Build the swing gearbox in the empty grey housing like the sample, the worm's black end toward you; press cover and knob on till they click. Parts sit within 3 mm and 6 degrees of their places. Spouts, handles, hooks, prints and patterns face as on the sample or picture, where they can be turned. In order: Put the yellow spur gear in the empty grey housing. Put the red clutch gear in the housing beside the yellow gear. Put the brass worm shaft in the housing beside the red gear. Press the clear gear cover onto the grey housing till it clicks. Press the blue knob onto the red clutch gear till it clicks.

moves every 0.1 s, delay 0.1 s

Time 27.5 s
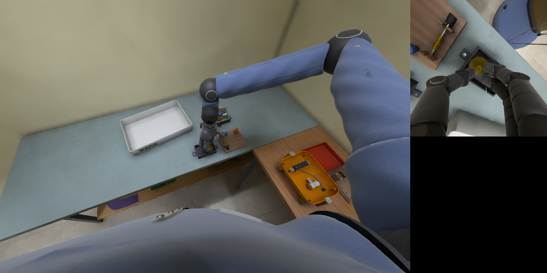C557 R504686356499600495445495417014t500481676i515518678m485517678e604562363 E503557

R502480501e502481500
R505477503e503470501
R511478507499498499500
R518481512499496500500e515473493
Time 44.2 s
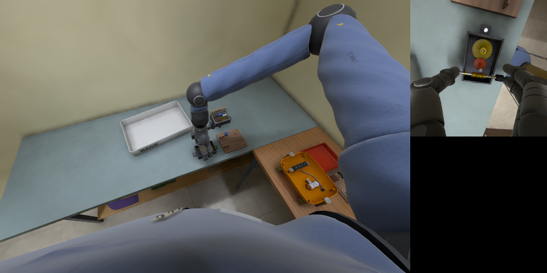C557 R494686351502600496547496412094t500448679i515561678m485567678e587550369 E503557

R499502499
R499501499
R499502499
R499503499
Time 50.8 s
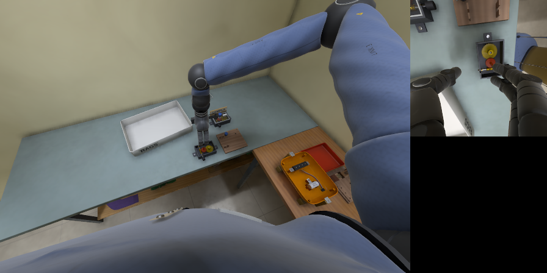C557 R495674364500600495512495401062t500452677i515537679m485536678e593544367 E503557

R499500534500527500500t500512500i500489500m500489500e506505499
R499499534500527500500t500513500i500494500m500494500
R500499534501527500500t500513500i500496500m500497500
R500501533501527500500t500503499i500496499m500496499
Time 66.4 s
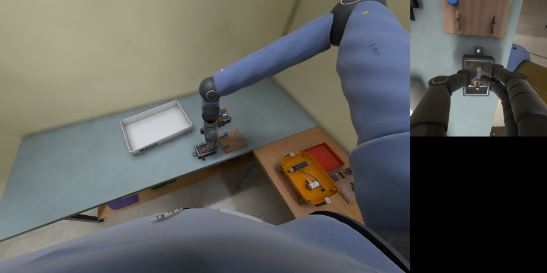C557 R506684355501600494536494407006t500486675i515514678m485514678e596542366 E503557

R499498499t500513494i500489496m500489496
R499499499t500501500i500499500m500499500
R499498499t500499500i500501500m500501500
R499498499t500498500i500503500m500503500
R499498499t500497499i500504499m500504499
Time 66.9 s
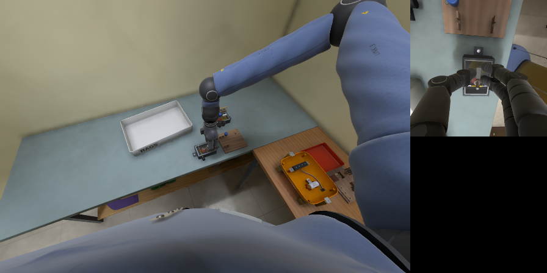C557 R506684355501600494536494407009t500484676i515515678m485515679e596542366 E503557

Rt500495500i500505500m500506500
R499498499t500495500m500505500
R499498499
R499498499i500502500
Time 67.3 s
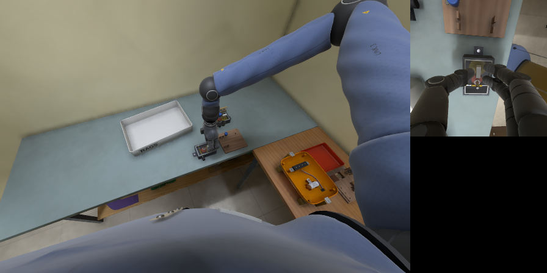C557 R506684355501600494536494407019t500479676i515520678m485520678e596542366 E503557

hold
hold
Rt500500501
R499498499t500498501i500502500m500502500
R499495499
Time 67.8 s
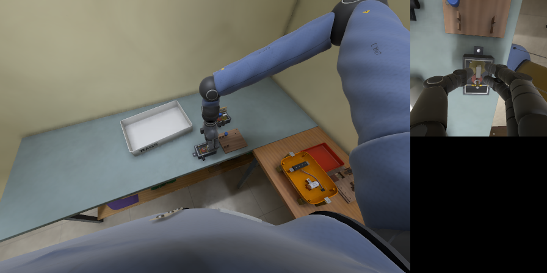C557 R506683355501600494536494407022t500477676i515521678m485521678e596542366 E503557

R499492499
R500488500t500499500e500488499
R502484502e504486497
R507486506500498500500
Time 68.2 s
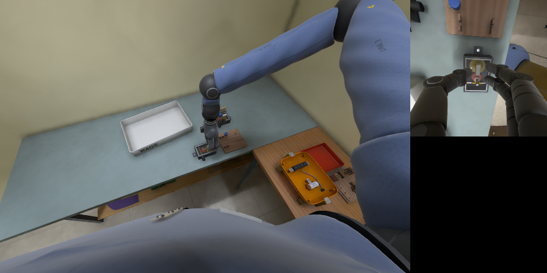C557 R506680356501600494536494407025t500476677i515523678m485523678e597539365 E503557

R513491511501495500500
R520494520502491500500
R526501524502488500500
R530503528502487501500
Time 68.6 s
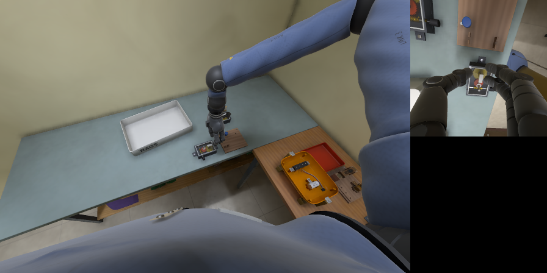C557 R514676363502600496546495411026t500475677i515523678m485523678e603533363 E503557

R531504531502487501500e525496490
R529504527502487500500
R522504522502489500500
R517507516502493500500
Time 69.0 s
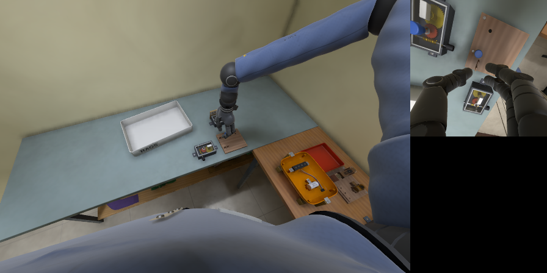C557 R526679375501600498562498422026t500475677i515523678m485523678e612532359 E503557

R513507512502496500500e517513494
R507507506e513520496
R501506501e509518498
R499503499
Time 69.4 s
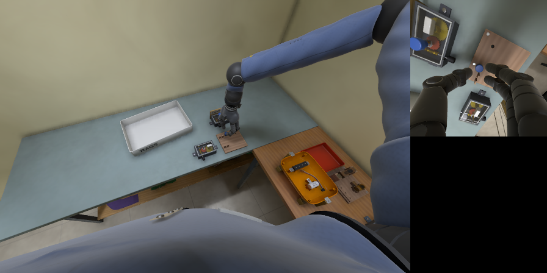C557 R532682380501600499567499425026t500475677i515523678m485523678e618536357 E503557

R498500499500500500500
hold
hold
R499503499
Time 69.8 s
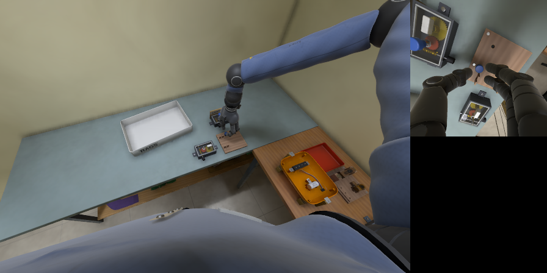C557 R531683380501600499567499425026t500475677i515523678m485523678e619539357 E503557

R498507499
R498511499
R498513499
R499512499
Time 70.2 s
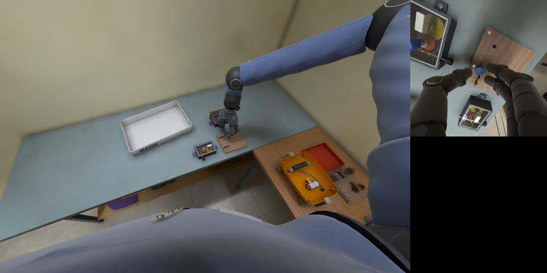C557 R531687380501600499567499425026t500475677i515523678m485523678e618541357 E503557

R499508499
hold
R500500499
R500499499
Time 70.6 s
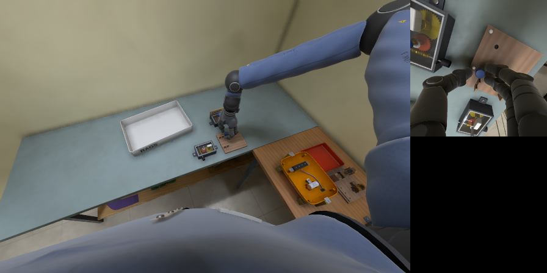C557 R531691380501600499567499425026t500475677i515523678m485523678e617544358 E503557

hold
Rt500505500i500496500m500496500
Rt500506500i500495500m500495500
Rt500506500m500495500
Rt500506500i500495500m500495500
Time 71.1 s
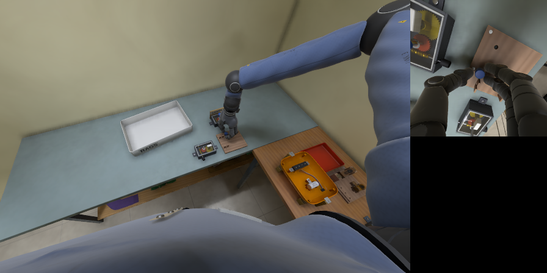C557 R531691380501600499567499425019t500479677i515521678m485521678e618544358 E503557

Rt500506500i500495500m500495500
Rt500506500i500495500m500495500
Rt500505498i500497499m500496499
Rt500515492i500489495m500488495
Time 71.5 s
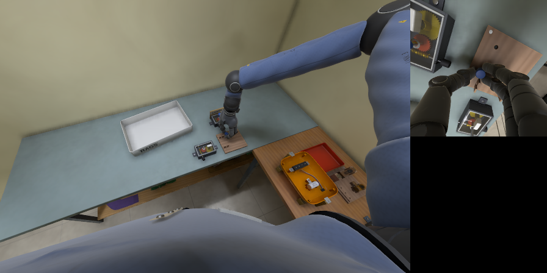C557 R531691380501600499567499425011t500484678i515517679m485517679e618544358 E503557

Rt500525487i500482492m500481491
Rt500527486i500479491m500479490
Rm500478490
hold
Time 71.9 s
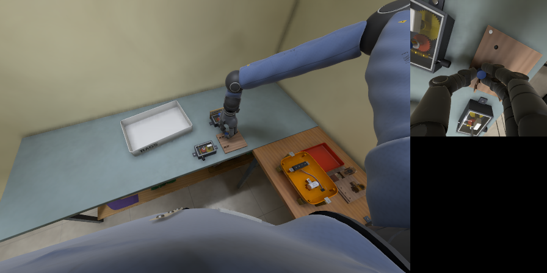C557 R531691380501600499567499425007t500486676i515515677m485516678e618544357 E503557

hold
R499495499
R499490499
R499483499
R498477498
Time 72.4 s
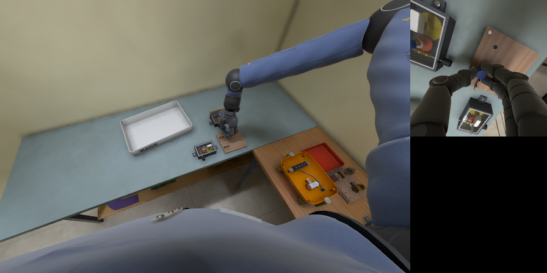C557 R531688380501600499567499425006t500486676i515514677m485516678e618543357 E503557

R494471497e501481498
R490469493
R483474486499502499500
R476481481498505499500
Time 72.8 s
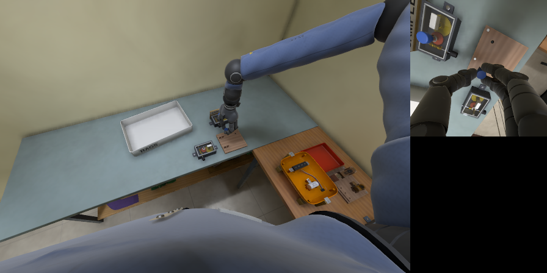C557 R528676378501600500566499425006t500486676i515514677m485516678e618535356 E503557

R468489476498506499500
R463496472497506499500e470503513
R460499470497506499500
R461499470498507499500
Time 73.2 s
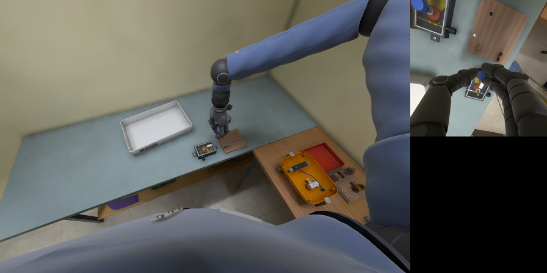C557 R514672367502600496559496419006t500486676i515514677m485516678e608534361 E503557

R466499473498506499500
R471500478498505499500
R478503483498504499500
R483505487
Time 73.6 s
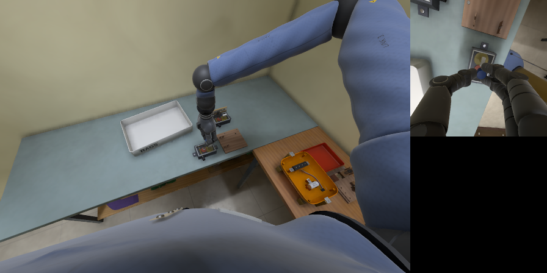C557 R500673356503600493552493415006t500486676i515514677m485516678e594537366 E503557

R490506492
R496506497
R499504499
hold
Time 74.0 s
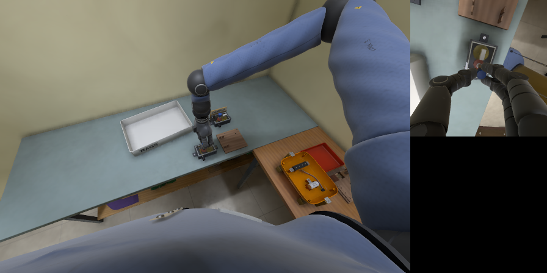C557 R497676353503600493551492414006t500486676i515514677m485516678e590540367 E503557

hold
hold
R499500499t500525487m500477489
R499502499
R499503499500501500500e501501500
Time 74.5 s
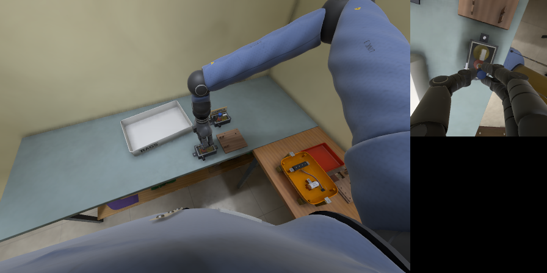C557 R497676353503600493551492414006t500486676i515514677m485516678e590541368 E503557

R499502499
R499502499
R499502499
R499502499
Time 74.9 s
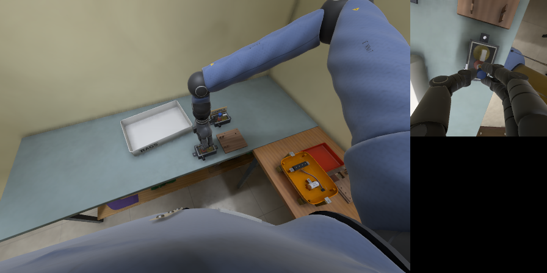C557 R497678353503600493550492414006t500486676i515514677m485516678e589541368 E503557

R499502499
R499502499
R499503499
R499503499
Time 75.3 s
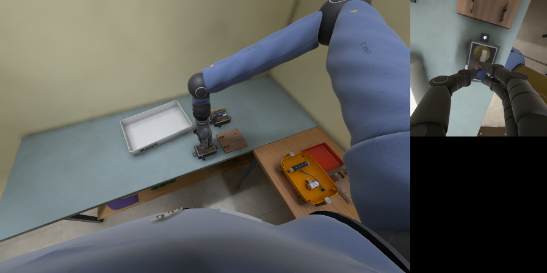C557 R497679353503600492550492414006t500486676i515514677m485516678e589542368 E503557

R499503499
R499502499
hold
hold
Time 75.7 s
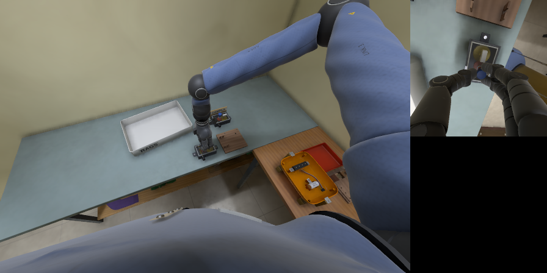C557 R497680353503600492550492414006t500486676i515514677m485516678e589543368 E503557

R499501500
hold
hold
hold
